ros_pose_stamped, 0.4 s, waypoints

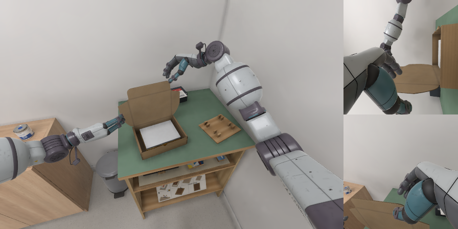R 808 -25 1190, -19 68 -71, 93 35 8, 35, tips 21 30 153, 30 86 154, 6 86 154. L 654 251 1036, 90 -35 -27, 20 87 -46, 76, tips 21 -10 153, 29 -106 154, 6 -106 154. Base. Head -3 42. Camera 123 -4 1548, 74 -4 -67, -5 -100 0
right_pose: {position: {x: 0.8081, y: -0.0253, z: 1.1895}, orientation: {x: -0.512, y: -0.769, z: -0.249, w: 0.291}}
right_gripper: {position: 0.0350}
right_thumb: {thumb_x: 0.0211, thumb_y: 0.0302, thumb_z: 0.1532}
right_index: {index_x: 0.0296, index_y: 0.0856, index_z: 0.1544}
right_middle: {middle_x: 0.0060, middle_y: 0.0856, middle_z: 0.1542}
left_pose: {position: {x: 0.6542, y: 0.2507, z: 1.0360}, orientation: {x: -0.048, y: 0.796, z: -0.254, w: 0.547}}
left_gripper: {position: 0.0756}
left_thumb: {thumb_x: 0.0213, thumb_y: -0.0102, thumb_z: 0.1531}
left_index: {index_x: 0.0295, index_y: -0.1060, index_z: 0.1544}
left_middle: {middle_x: 0.0059, middle_y: -0.1064, middle_z: 0.1542}
base: {forward: 0.0000, left: 0.0000, turn_left: 0.000}
head: {pan: -0.051, tilt: 0.732}

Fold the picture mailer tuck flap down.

right_pose: {position: {x: 0.7989, y: 0.0050, z: 1.1603}, orientation: {x: -0.512, y: -0.769, z: -0.248, w: 0.291}}
right_gripper: {position: 0.0252}
right_thumb: {thumb_x: 0.0211, thumb_y: 0.0352, thumb_z: 0.1532}
right_index: {index_x: 0.0296, index_y: 0.0816, index_z: 0.1544}
right_middle: {middle_x: 0.0060, middle_y: 0.0806, middle_z: 0.1542}
left_pose: {position: {x: 0.6543, y: 0.2509, z: 1.0361}, orientation: {x: -0.049, y: 0.796, z: -0.254, w: 0.547}}
left_thumb: {thumb_x: 0.0214, thumb_y: -0.0102, thumb_z: 0.1531}
left_index: {index_x: 0.0295, index_y: -0.1058, index_z: 0.1544}
left_middle: {middle_x: 0.0058, middle_y: -0.1064, middle_z: 0.1541}
